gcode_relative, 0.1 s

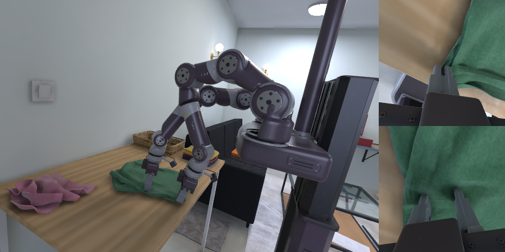R 489 118 17, 11 9 -99, 50 -86 -2, 40. L 310 149 39, 29 -4 -96, 36 -92 15, 4. Base. Camera 69 759 463, 37 -91 -19, -91 -40 14

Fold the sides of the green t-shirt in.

T2 G91 G1 X0.0 Y0.0 Z0.0 A0.0 B0.0 C0.0 S6.0
